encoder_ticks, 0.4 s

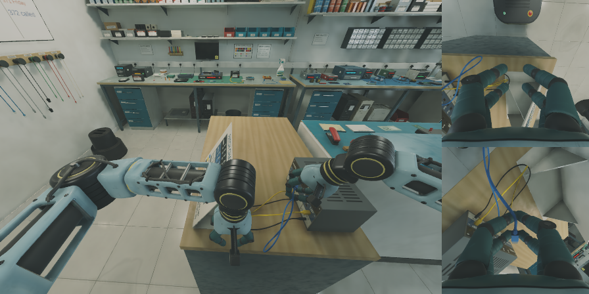R joints 85 78 -78 130 89 -72 -1, 438 -219 1082, 33 27 -91, 52 75 41, 0, tips 19 -2 131, 19 6 132, -19 11 130, -19 -12 130. L joints 84 15 -82 117 85 -99 11, 323 -21 1042, 5 1 -100, 0 100 1, 23, tips 18 20 131, 19 -20 131, -19 -19 131, -19 20 131. Torso joints 757. Base. Camera 140 0 1471, 80 2 -60, 2 -100 0
3021,2931,1165,3524,3056,1226,2034,0,19,-2,131,19,6,132,-19,11,130,-19,-12,130,3006,2219,1111,3380,3012,923,2173,23,18,20,131,19,-20,131,-19,-19,131,-19,20,131,757,0,0,2048

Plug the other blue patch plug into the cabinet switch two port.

3091,2741,1111,3376,2980,1070,2271,0,19,30,105,19,-41,85,-19,-33,92,-19,32,93,3009,2219,1115,3380,3017,921,2174,23,19,19,131,19,-20,131,-19,-19,131,-19,20,131,754,0,0,2048
